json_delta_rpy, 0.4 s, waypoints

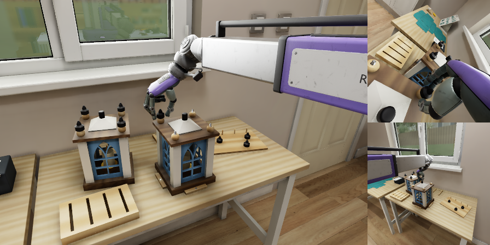R 769 185 228, 9 -2 -100, 10 100 -1, 30, tips 15 25 122, 24 70 123, 6 70 123, -9 32 78, -18 32 70. Base. Camera 84 392 550, 82 -35 -44, -39 -92 1

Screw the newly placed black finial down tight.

{"arm": {"position": {"x": 1.8, "y": -0.8, "z": 0.0}, "rotation": {"roll": 0.7, "pitch": 0.7, "yaw": 47.3}, "grip": 0.33, "thumb": {"thumb_x": -0.7, "thumb_y": -0.1, "thumb_z": 0.0}, "index": {"index_x": 0.0, "index_y": 0.1, "index_z": 0.0}, "middle": {"middle_x": 0.0, "middle_y": -0.2, "middle_z": 0.0}, "ring": {"ring_x": -0.4, "ring_y": 0.2, "ring_z": -0.2}, "little": {"little_x": 0.7, "little_y": 0.5, "little_z": -0.1}}, "base": {"forward": 0.0, "left": 0.1, "turn_left": 0.0}}
